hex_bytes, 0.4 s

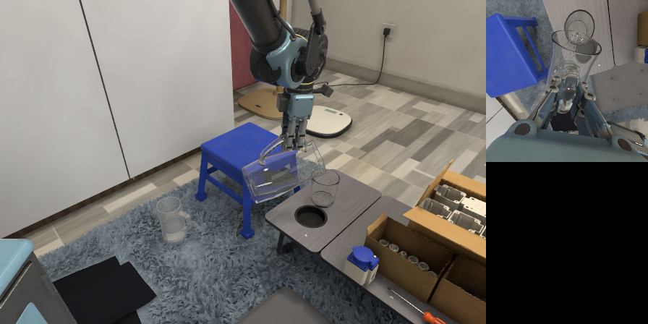R 116 465 740, -6 100 2, 17 3 -99, 14. Camera 893, -1 57 82, 100 2 0

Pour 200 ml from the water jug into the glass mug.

8718017CC7F473A806FFF
